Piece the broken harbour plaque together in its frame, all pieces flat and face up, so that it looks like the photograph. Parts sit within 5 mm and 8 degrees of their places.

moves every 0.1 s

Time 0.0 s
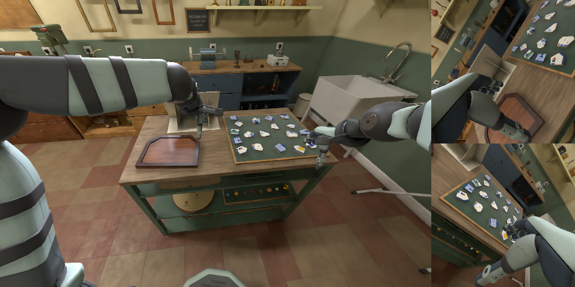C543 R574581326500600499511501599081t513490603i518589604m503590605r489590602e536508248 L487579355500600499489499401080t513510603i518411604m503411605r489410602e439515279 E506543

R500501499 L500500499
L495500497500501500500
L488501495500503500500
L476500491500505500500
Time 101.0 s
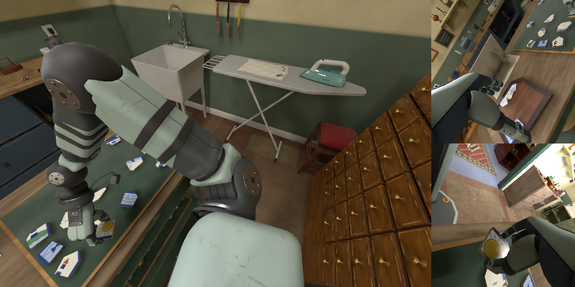C551 R417624269501600500513500401028t513512604i513567605m505538552r492536547e454526297 L384574165500600500570500428080t513510603i518411604m503410605r489410602e449547116 E425550

B512564483
B512565483
B512565483
B512565483
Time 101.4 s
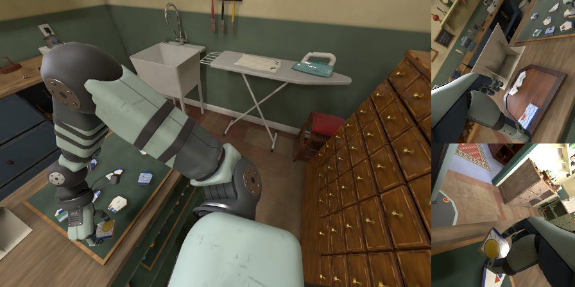C551 R417624269501600500513500401028t513512604i513567605m505538552r492536547e454526297 L384574165500600500570500428080t513510603i518411604m503410605r489410602e449547115 E425550

R500501501 B512565483
B512564483
B512562483
B511561484
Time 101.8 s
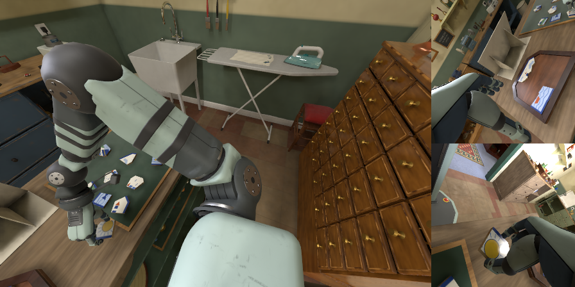C551 R417624269501600500513500401028t513512604i513567605m505538552r492536547e455526297 L384574165500600500570500428080t513510603i518411604m503410605r489410602e449547116 E425550

B511559484
B510556485
B510553486
B509550487
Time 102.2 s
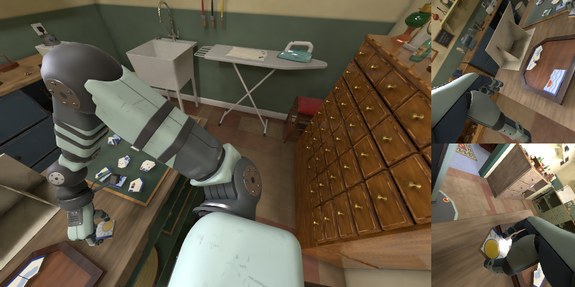C550 R417624269502600500513500401028t513512604i513567605m505538552r492536547e455526298 L384574165500600500570500428080t513510603i518411604m503410605r489410602e450547116 E425550

B508546488
B508542489
B507538490
B506534491
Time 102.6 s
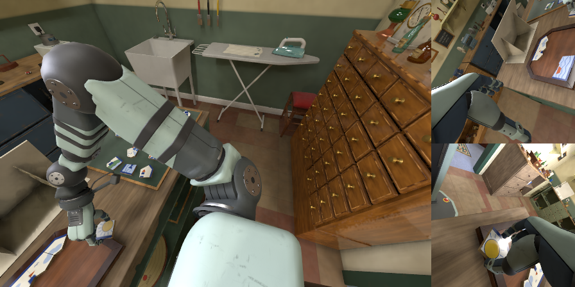C550 R417624269502600500513500401028t513512604i513567605m505538552r492536547e456526300 L384574165500600500570500428080t513510603i518411604m503410605r489410602e452547118 E425550

B505529492
B505525493
B503520495
B502514496
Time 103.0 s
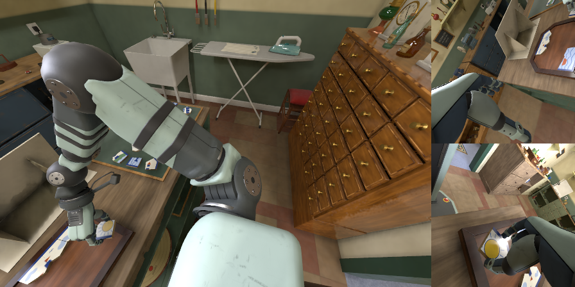C550 R417624269502600500513500401028t513512604i513567605m505538552r492536547e456526300 L384574165500600500570500428080t513510603i518411604m503410605r489410602e452547118 E425550

B502508497
B501504499
hold
hold
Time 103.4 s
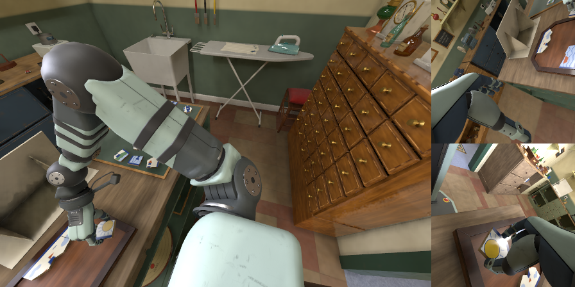C551 R417624269502600500513500401028t513512604i513567605m505538552r492536547e456526300 L384574165500600500570500428080t513510603i518411604m503410605r489410602e452547118 E425550

E501500
E515501
E542502
E576504
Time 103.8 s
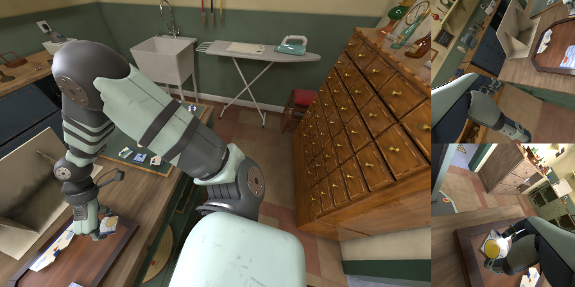C551 R418624271501600500510500400028t513512604i513567605m505538552r492536547e458526301 L382574169500600500567500426080t513510603i518411604m503410605r489410602e448547120 E427550

E607505
E627505
E632505
E623505
